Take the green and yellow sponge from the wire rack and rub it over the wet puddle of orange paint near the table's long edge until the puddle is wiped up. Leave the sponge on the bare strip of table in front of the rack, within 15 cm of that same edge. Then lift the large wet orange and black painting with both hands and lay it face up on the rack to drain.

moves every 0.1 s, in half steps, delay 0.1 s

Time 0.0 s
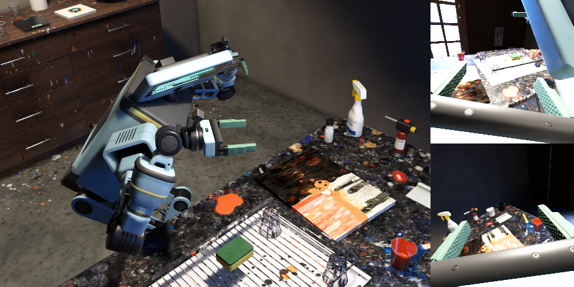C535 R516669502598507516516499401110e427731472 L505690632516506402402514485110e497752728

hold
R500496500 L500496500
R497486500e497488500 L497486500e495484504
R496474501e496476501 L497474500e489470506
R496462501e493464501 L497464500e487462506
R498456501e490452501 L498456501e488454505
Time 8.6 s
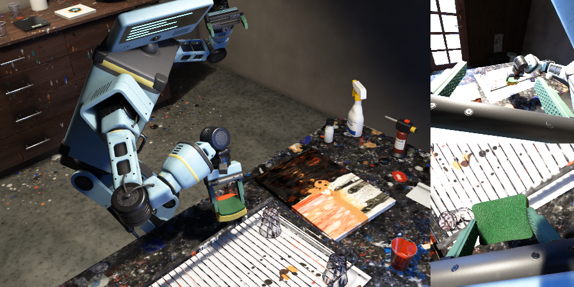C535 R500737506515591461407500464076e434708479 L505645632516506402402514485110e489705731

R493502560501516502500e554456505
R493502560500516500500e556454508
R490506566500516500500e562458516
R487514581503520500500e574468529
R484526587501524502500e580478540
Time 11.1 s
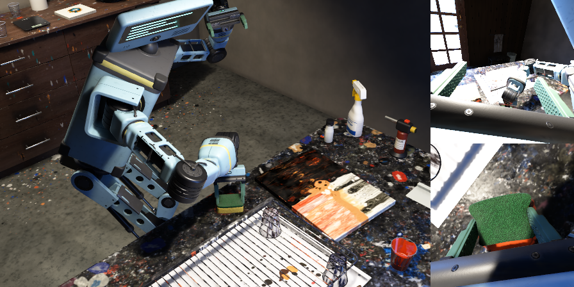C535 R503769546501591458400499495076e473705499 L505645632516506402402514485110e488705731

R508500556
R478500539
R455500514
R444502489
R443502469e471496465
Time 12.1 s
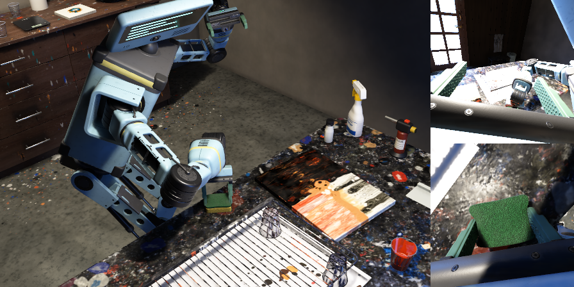C535 R491769541502591459400500495076e465704492 L505645633516506402402514485110e488705731

R555502504
R556500526
R550500542
R535500551
R518500556e537508545
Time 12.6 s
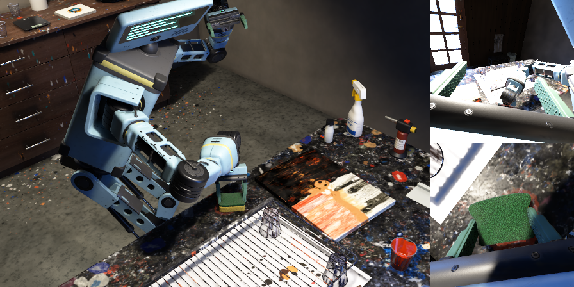C535 R504769548501591458400499495076e474706501 L505645632516507402402514485110e488705731

R487500544e521506529
R461500525e504508507
R445502499
R442502478
R448502460
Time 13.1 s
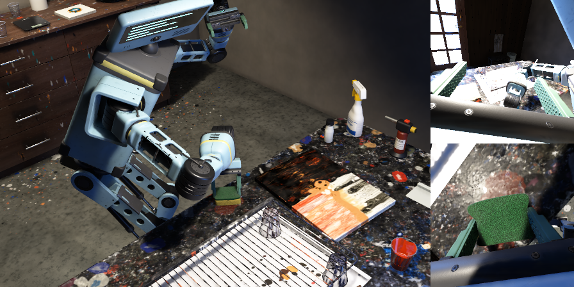C535 R495769552503591459400501495076e474707501 L505645633516506402402514485110e489705731

R456502451
R461500447
R463502443
R461502441
R463500443e446476457
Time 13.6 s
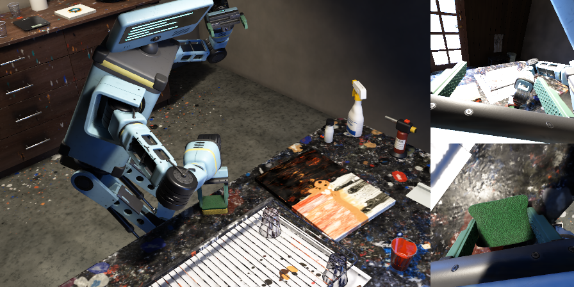C535 R484769539503591459400501495076e460704489 L505645633516506402402514485110e489705731

R461500444
R462498445
R464498457
R472496469
R483496483
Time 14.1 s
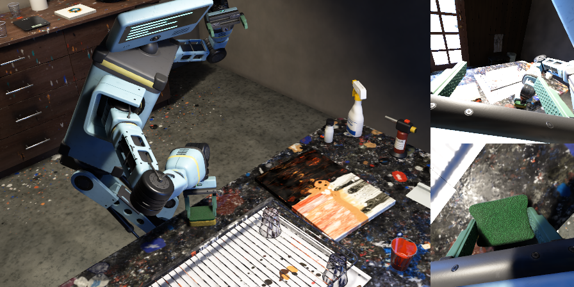C535 R475768527502591459400500495076e446699480 L505645632516506402402514485110e488705731

hold
hold
hold
R500500500500500500529 L506516508498500507460
R500496500 L516534516496498514460
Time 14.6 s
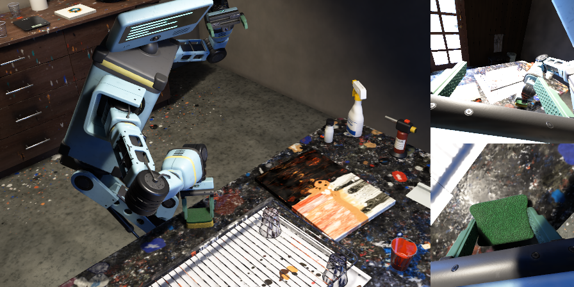C535 R474768526502591459400500495076e445698480 L505646633516506402402513485110e488705731

R500474500 L522552523494498521460
R506448501 L525562526495498525468
R528430500497492500500 L527566527495498528500
R553424498497482500500 L529564528495498528500
R577434498497474500500e528470508 L529566528493500529500
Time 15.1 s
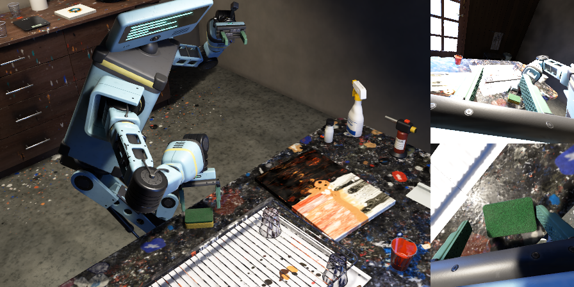C535 R480754526505591458401500488105e446693479 L513663640517505402402487483060e476718737

R592450498496470498460e535470510 L527566527492500528500
R601456496496468498460e533476512 L527566527493498526500
R602456498496466498460 L529564528495498528500
R603458502496464498460 L529564528495498528500
R601462509496464495460 L529566528495498528500
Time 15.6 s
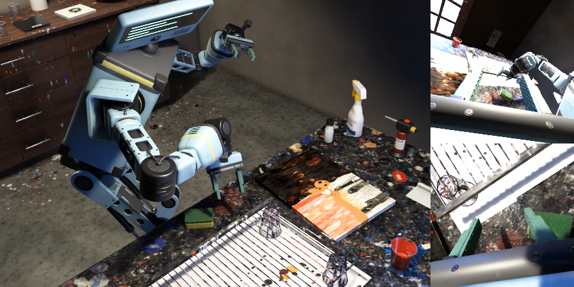C535 R507741525519589459409500459055e456687483 L521680647516504401409461483060e465728738

R598468520496464495460 L529566528493498526500
R594478531497462497460 L527564527493498526500
R587488542499462498500e545492533 L527564527495498528500
R580494553499462498500e548488536 L527564527495498528500
R575502562497462497500e548494538 L526566528492498528500
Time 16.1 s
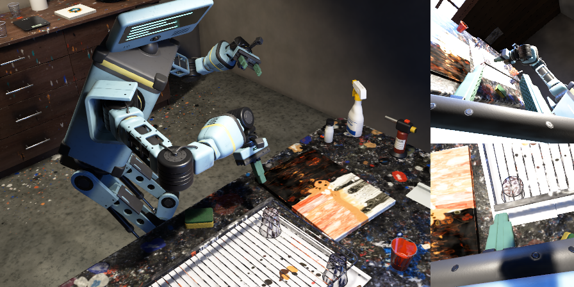C535 R532735534534588466429500430000e468685490 L529698655517503402423438485060e458734738

R570508569499464498500e548508546 L526566528492498528500
R567512574499464498500e546506545 L529562528495498528500
R562520581499462498500 L529566528495500528500
R559524586499462498500 L529566528495498528500
R557526590502462499500 L527564527495498528500
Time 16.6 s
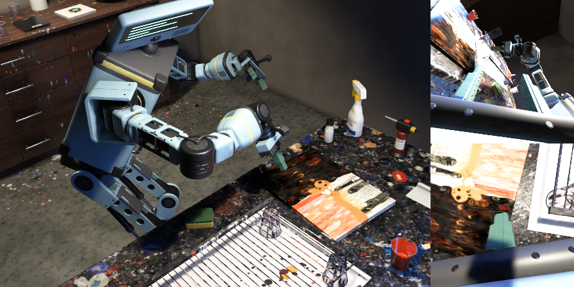C535 R551739555544587479458499409000e481687504 L537716663518501402443419488060e455737736

R553530591502464499500 L527564527493498526500
R550530594502464499500 L527564527493498526500
R547532597500464500500 L527566529495498528500
R547532597502466499500e533514571 L529566528495498528500
R545534595502466499500e528510571 L529564528493498526500
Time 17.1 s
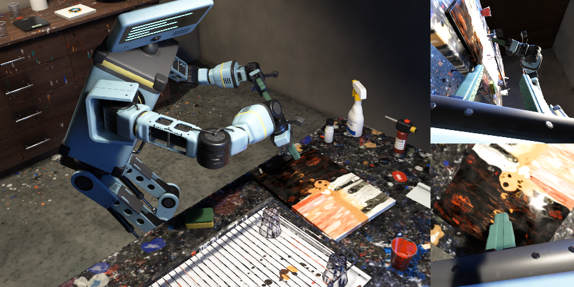C535 R565747580549587495490500400000e492692522 L545734670519501402466406493060e457739733

R545534595502466499500 L529564528493498526500
R545534595500466500500 L529564528495498528500
R544532593500466500500 L527564527495498528500
R539528585502468499500 L523556525495498525500
R532526570502474499500 L519548520495498519500
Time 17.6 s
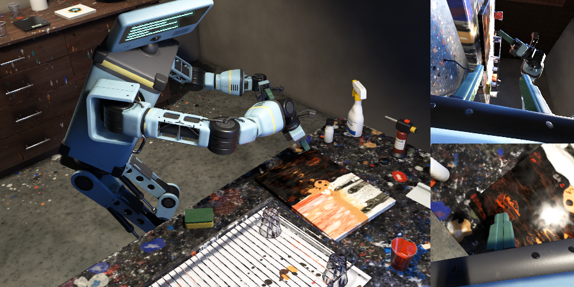C535 R578755605548587511522500402000e498697545 L552751677520500402491400498060e465739728

R525518552502480499500 L516536516497498515500
R517514536500486500500 L510524509499500511500
R507508518 L507512505499500506500
R502502506
hold
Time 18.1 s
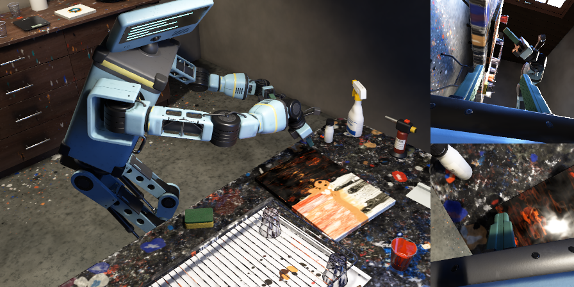C535 R582758613547587516532500405000e498699556 L555757680521500402500400500060e469738725

hold
hold
R500506500
R500510500
R500512500
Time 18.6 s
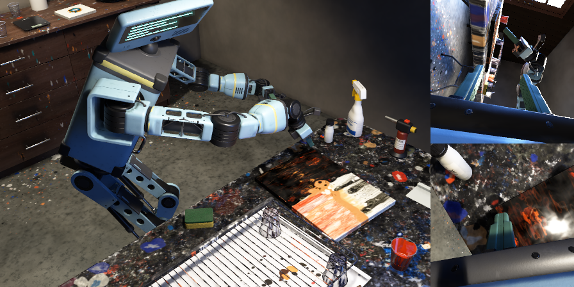C535 R582759613547587516532500405000e498699556 L555757680521500402500400500060e469738725

R502510499
R500512500
R500512500
R500512500
R500512500
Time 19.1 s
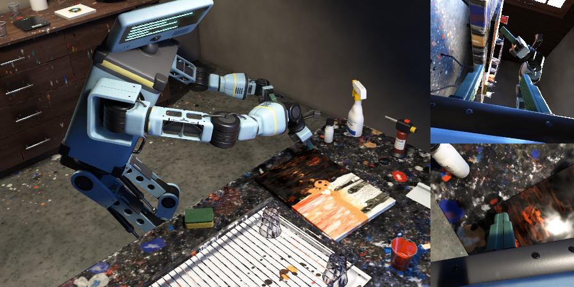C535 R583762613547587516532500405000e498701557 L555757680521500402500400500060e469738725

R500512500
R500510500
R500510500
R498512501
R498512501
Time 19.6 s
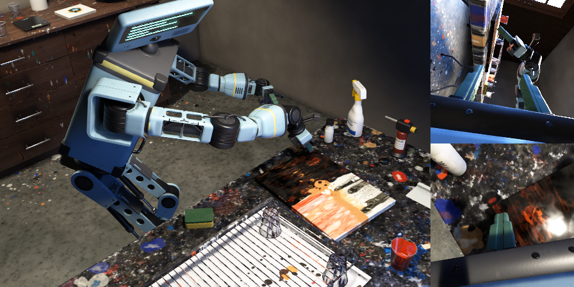C535 R583765613547587516532500405000e497702558 L555757680521500402500400500060e469738725

R500512500
R500512500
R500512500
R500498500
hold
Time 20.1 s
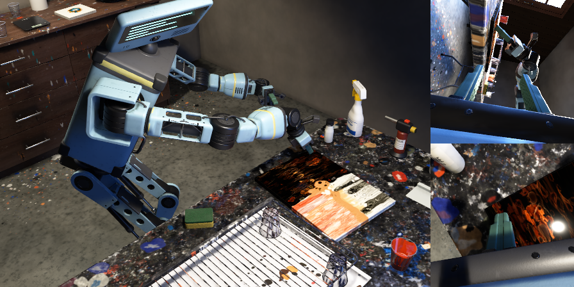C535 R582767613547587516532500405000e497703558 L555757680521500402500400499060e469738725

hold
R500500500
hold
hold
R500508500
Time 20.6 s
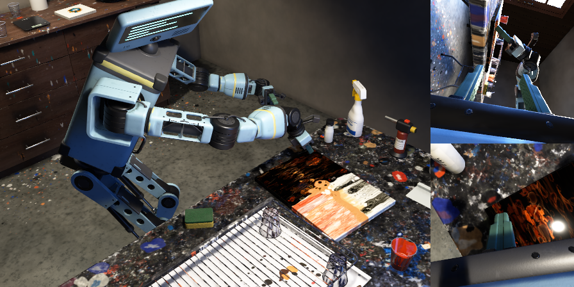C535 R583767613547587516532500405000e497703559 L555757680521500402500400500060e469738725

R498516501
R494516508
R487514519
R473514543
R462514560
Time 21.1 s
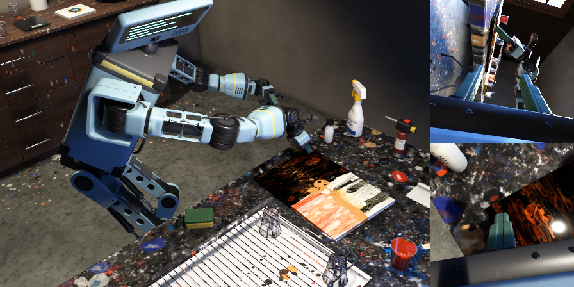C535 R581767615548586516532499405000e497703559 L555757679521500402500400499060e469738725

R454514567501498502500
R454514567
R454514564
R454514564
R454514567
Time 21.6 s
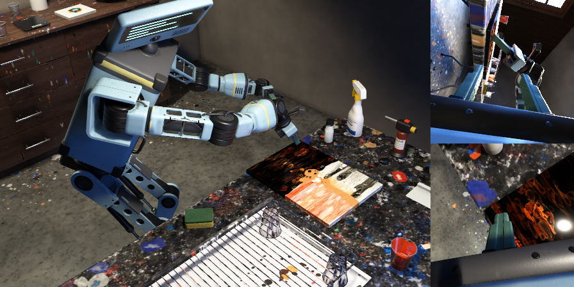C535 R570767633548586516533499405000e496704566 L555757679521500402500400499060e469738725

R456514563
R461510553
R471508540
R484508524
hold
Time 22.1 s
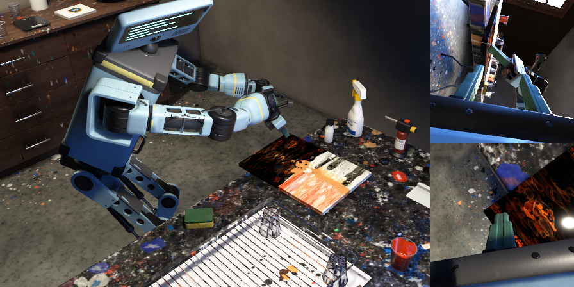C535 R563767645548586516532499405000e495704573 L555757680521500402500400500060e469738725

R495508504
hold
R495504504
R495484504 L502504496
R492460499 L503506487
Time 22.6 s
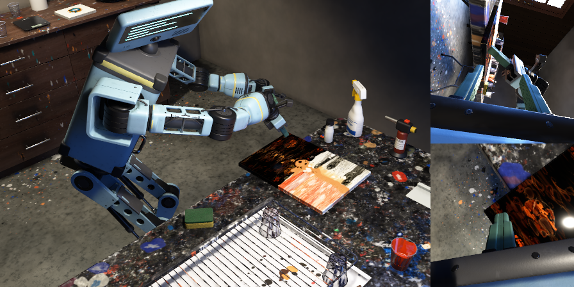C535 R562766645547587516533500406000e495704573 L555757679521500402500400500060e469738725

R480448475498496501500 L505508481
R458456452498490504500 L505510478500502500500
R445474437497486505500 L505512475
R437494430498486507500 L504512476
R433502429496484508500e497490403 L503512479
